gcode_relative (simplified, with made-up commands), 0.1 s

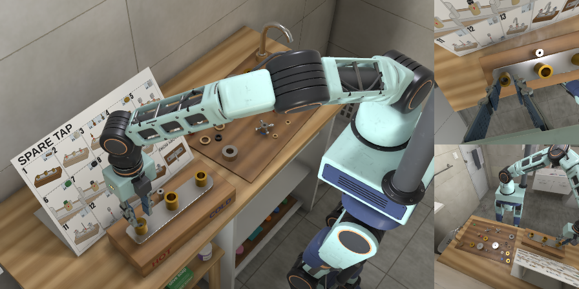R 387 478 140, 0 0 -100, -13 -99 0, 32. Base. Camera -144 858 1126, 40 -51 -76, -79 -61 -1

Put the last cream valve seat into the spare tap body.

G91 G1 X3.4 Y-21.3 Z4.1 A0.1 B0.0 C1.2 S35.0
